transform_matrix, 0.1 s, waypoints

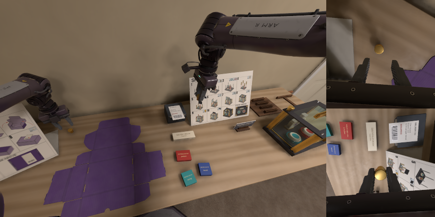R 579 -139 277, 0 0 -100, 97 25 0, 23. L 518 577 81, -1 -1 -100, 57 -82 0, 44. Base. Head 3 46. Camera 138 7 642, 69 3 -72, 5 -100 0
right matrix: -0.253 0.967 -0.002 0.579 0.967 0.253 0.001 -0.139 0.001 -0.002 -1.000 0.277; gripper: 0.023
left matrix: 0.821 0.570 -0.012 0.518 0.570 -0.822 -0.006 0.577 -0.013 -0.002 -1.000 0.081; gripper: 0.044
base: 0.000 0.000 0.000
head: 0.051 0.797

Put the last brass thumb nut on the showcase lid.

right matrix: -0.246 0.969 0.000 0.579 0.969 0.246 0.001 -0.140 0.001 0.000 -1.000 0.277; gripper: 0.014
left matrix: 0.822 0.569 -0.006 0.525 0.569 -0.822 -0.001 0.590 -0.006 -0.002 -1.000 0.069
head: 0.054 0.797
